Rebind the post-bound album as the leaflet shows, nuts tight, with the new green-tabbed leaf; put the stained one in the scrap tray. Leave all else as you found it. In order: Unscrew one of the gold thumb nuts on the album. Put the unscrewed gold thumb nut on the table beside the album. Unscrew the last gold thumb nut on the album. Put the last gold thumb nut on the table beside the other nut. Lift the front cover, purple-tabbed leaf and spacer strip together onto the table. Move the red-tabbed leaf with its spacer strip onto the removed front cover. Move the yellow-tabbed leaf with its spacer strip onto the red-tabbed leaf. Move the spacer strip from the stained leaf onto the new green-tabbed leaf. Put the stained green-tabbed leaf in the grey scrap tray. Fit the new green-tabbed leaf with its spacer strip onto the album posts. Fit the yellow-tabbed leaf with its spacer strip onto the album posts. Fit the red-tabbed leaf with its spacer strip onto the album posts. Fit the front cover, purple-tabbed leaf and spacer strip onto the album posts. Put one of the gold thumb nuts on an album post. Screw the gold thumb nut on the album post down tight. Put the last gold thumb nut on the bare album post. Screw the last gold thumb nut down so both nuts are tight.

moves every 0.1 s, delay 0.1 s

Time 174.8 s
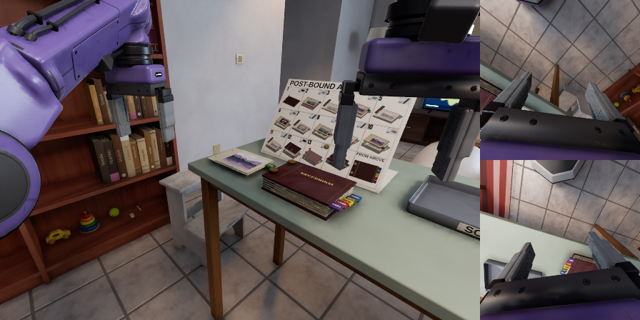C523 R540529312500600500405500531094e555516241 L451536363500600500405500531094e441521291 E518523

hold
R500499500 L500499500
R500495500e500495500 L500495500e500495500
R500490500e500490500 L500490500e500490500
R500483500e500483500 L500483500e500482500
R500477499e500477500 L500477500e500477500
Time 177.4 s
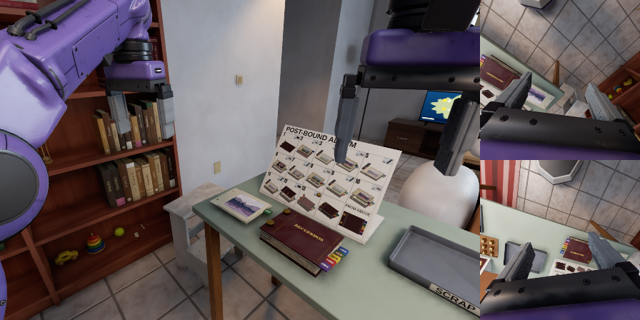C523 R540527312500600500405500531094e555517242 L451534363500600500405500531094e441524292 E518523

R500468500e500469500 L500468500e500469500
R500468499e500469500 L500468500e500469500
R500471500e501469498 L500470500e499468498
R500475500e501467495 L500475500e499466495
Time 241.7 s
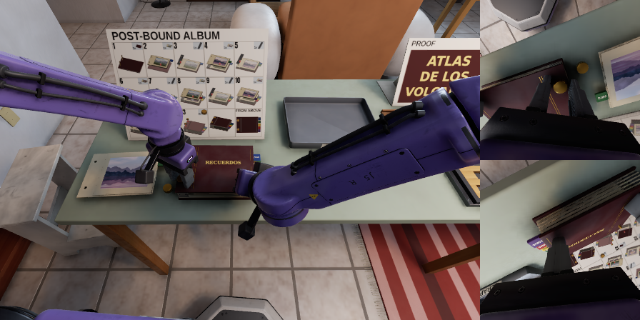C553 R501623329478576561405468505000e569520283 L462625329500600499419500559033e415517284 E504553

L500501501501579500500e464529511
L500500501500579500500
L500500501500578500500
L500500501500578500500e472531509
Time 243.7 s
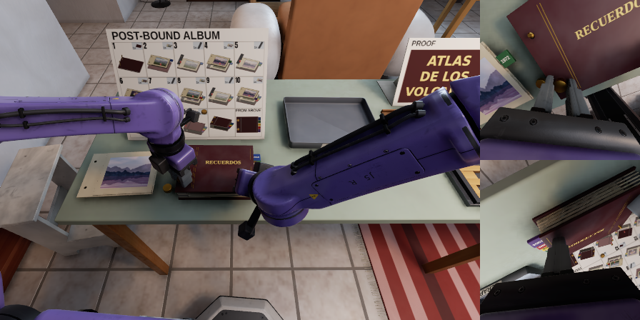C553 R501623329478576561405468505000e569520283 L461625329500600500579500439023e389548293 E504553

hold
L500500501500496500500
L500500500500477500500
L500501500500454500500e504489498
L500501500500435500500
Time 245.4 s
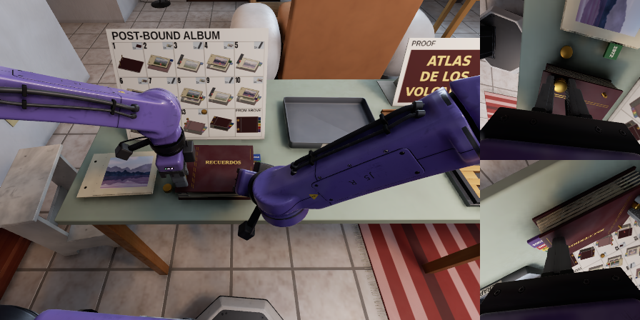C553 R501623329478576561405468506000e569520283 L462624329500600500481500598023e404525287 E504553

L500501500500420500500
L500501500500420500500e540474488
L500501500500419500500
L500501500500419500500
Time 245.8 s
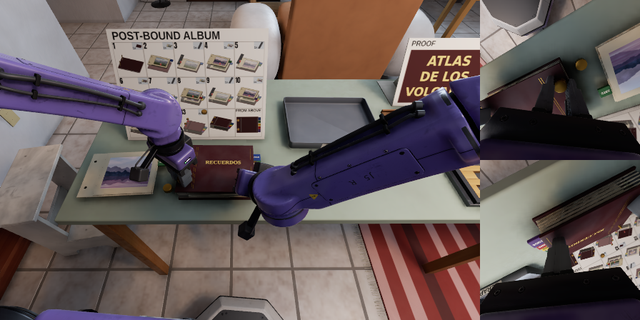C553 R501623329478576561405468506000e569520283 L462624329500600500415500552023e415517284 E504553

L500501500499419500500
L500501500499419500500e545485487
L500501500499419500500
L500501500500419501500
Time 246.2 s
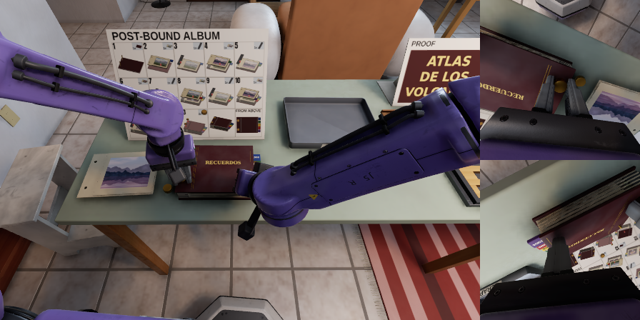C553 R501623329478576561405468506000e569520283 L461625329501600500404501471023e428511280 E504553

L500501500500420501500
L500501500500420501500e544496487
L500501500500424501500
L500501500500443500500
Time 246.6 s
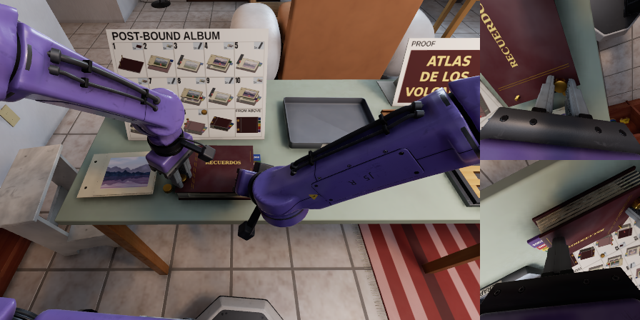C553 R501623329478576561405468506000e569520283 L461625329501600500458500409023e441508276 E504553

L500501501500466500500
hold
hold
hold
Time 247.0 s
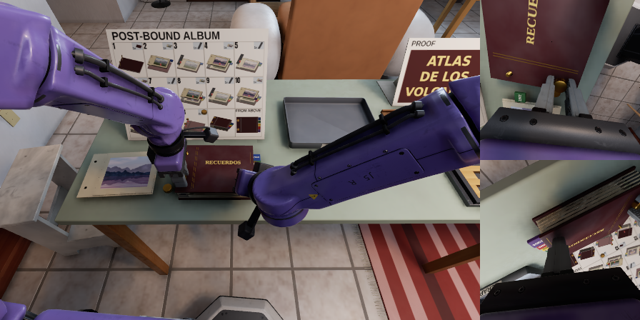C553 R501623329478576561405468506000e569520283 L461625329500600500506500400023e448508274 E504553

hold
L500501501500500500515
L500501501500500500510
L500501500500503500500
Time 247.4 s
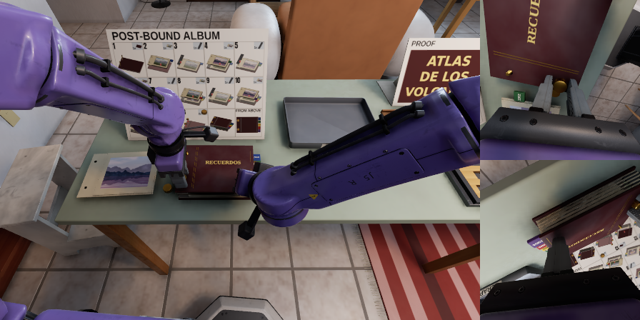C553 R501623329478576561405468506000e569520283 L461625329500600500507500400038e448508274 E504553

L500500500500522500500
L500500500500545500500
L500500500500564500500
L500501501500574500500e461503512
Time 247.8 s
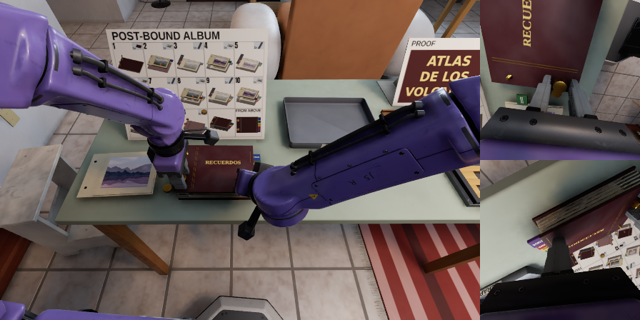C553 R501623329478576561405468506000e569520283 L461625329500600500491500400033e446508274 E504553

L500500501500577501500
L500500501500578501500e456508514
L500500501500578500500
L500500501500578500500
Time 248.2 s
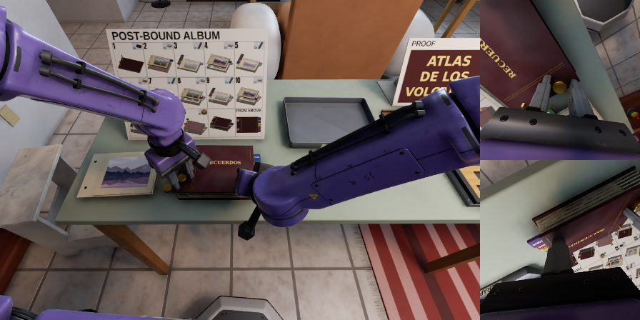C553 R501623329478576561405468505000e569520283 L461625329500600500424500436033e435509278 E504553

L500501501500578500500
L500500501500578500500e457519514
L500501501500578500500
L500500501500578500500
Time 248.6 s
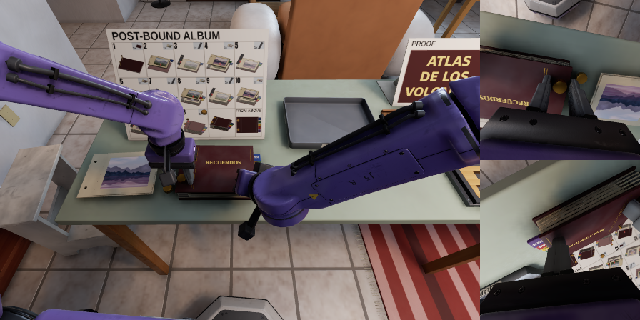C553 R501623329478576561405468505000e569520283 L462625329500600500401500512033e421513282 E504553

L500500501500578500500e460527513
L500500501500578500500
L500500501500578500500
L500500501501578500500e467531510
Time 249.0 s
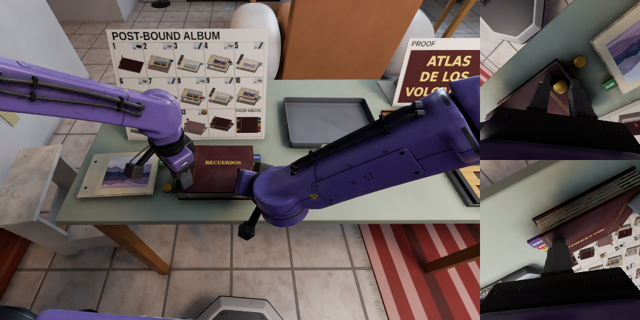C553 R501623329478576561405468505000e569520283 L462625329500600499440500580033e409521286 E504553

L500501501501578500500
L500501501500578500500
L500501501500578500500
L500500501500579500500e479529507
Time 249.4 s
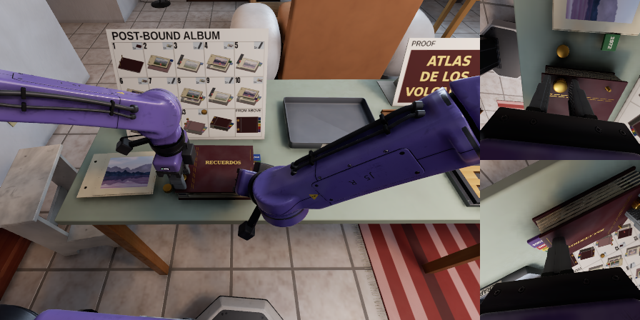C553 R501623329478576561405468505000e569520283 L462625329500600500517500598033e400530289 E504553

L500500501500579500500
L500500501500579500500
L500500501500578500500e484527505
L500500501500578500500
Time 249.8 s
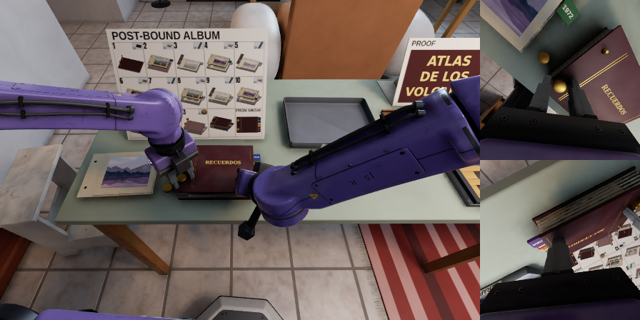C553 R501623329478576561405468505000e569520283 L462625329500600500584500555033e394538291 E504553

L500501500500578500500
L499501500500576500500
L499500500500563500500
L500499501500547500500
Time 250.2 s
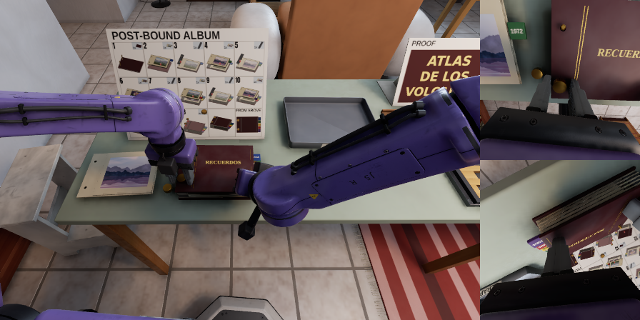C553 R501623329478576561405468505000e569520283 L462625329500600500597500477033e391545293 E504553

L500499501500528499500
Le497507501
hold
L500500500500502500480
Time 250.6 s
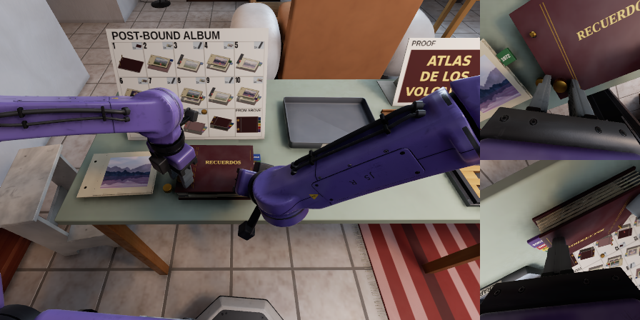C553 R501623329478576561405468505000e569520283 L461624329500600500580500440033e389548293 E504553

hold
hold
hold
L500500501500496500500
L500500501500477500500
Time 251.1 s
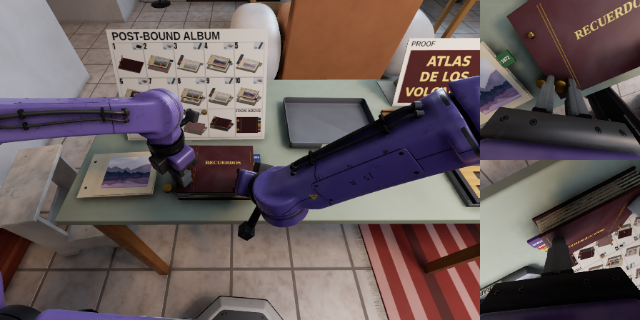C553 R501623329478576561405468505000e569520283 L461625329500600500579500439022e389549293 E504553

L500500501500454500500
L500500501500435500500e508482497
L500500501500425500500
L500500501500421500500e511479496
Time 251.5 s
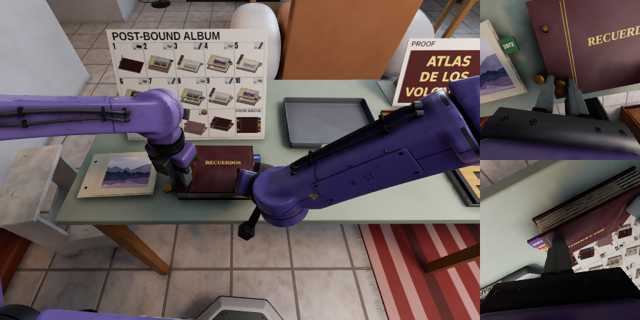C553 R501623329478576561405468505000e569520283 L461625329500600500595500469022e390546293 E504553

L500500501500420500500
L500500501500419500500
L500500501500419500500e516474495
L500500500500419500500
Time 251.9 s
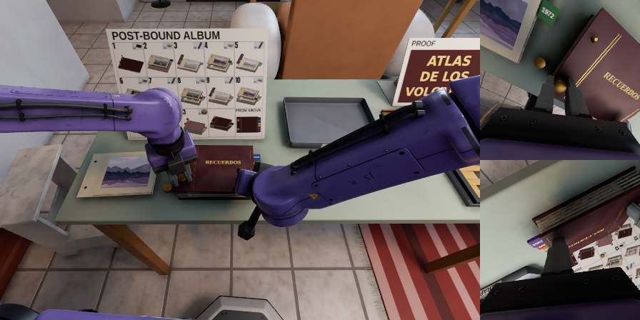C553 R501623329478576561405468506000e569520283 L462624329500600500588500548022e393539291 E504553

L500501500500419500500
L500501500500419500500
L500501500500419500500e526471491
L500501500499419500500
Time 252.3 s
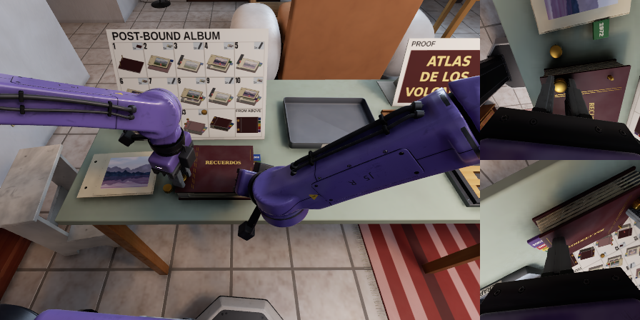C553 R501623329478576561405468506000e569520283 L462625329500600500522500597022e399530289 E504553

L500501500499419500500
L500501500499420500500e535471489
L500501500499420500500
L500501500500420500500e539474488
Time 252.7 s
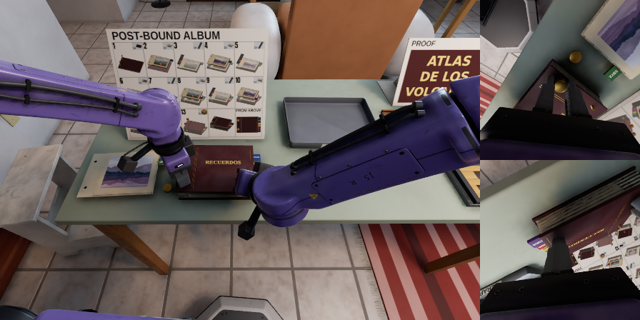C553 R501623329478576561405468506000e569520283 L462624329500600500442500582022e408521286 E504553

L500501500500419500500
L500501500500419500500
L500501500499419500500
L500501500499419500500e545485487
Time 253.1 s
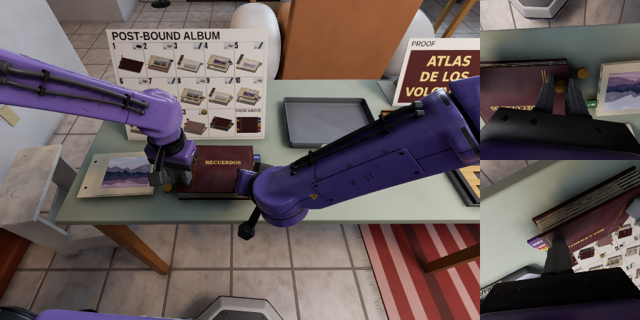C553 R501623329478576561405468506000e569520283 L462624329500600500401500512022e420514282 E504553

L500501500499420500500
L500501500500420501500
L500501500500420501500e545493487
L500501500500419501500
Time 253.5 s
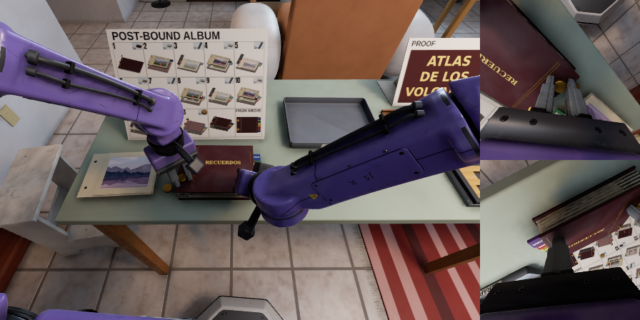C553 R501623329478576561405468506000e569520283 L462624329501600500425501434022e433509278 E504553

L500501500500423501500
L500501500500443500500
L500501501500466500500
hold
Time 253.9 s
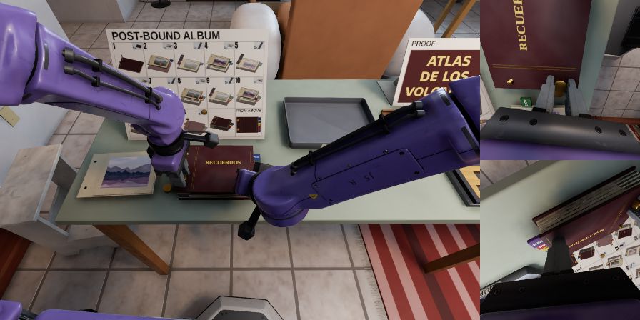C553 R501623329478576561405468506000e569520283 L461624329500600500494500400022e446508274 E504553

hold
hold
hold
L500501501500500500515
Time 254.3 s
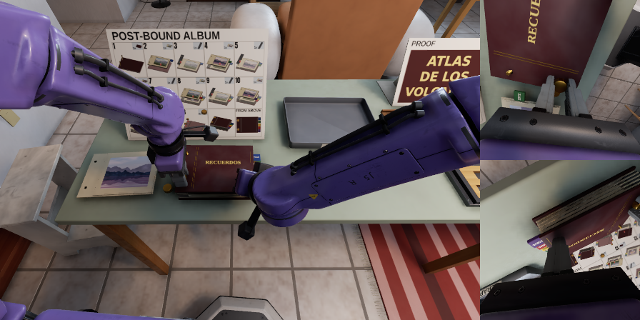C553 R501623329478576561405468506000e569520283 L461624329500600500507500400022e448508274 E504553

L500501501500500500511
hold
hold
L500500500500504500500
L500500500500523500500
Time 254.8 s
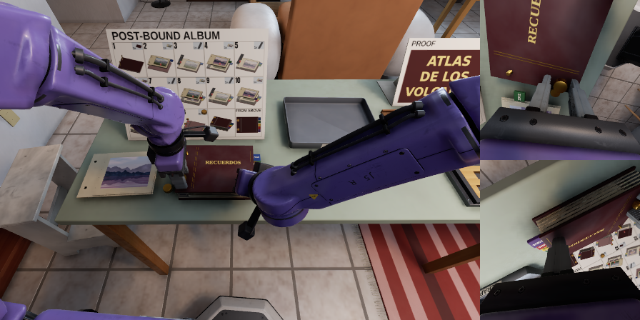C553 R501623329478576561405468506000e569520283 L461624329500600500507500400033e448508274 E504553

L500500500500545500500
L500500500500563500500
L500501501500573500500e460504513
L500500501500577500500
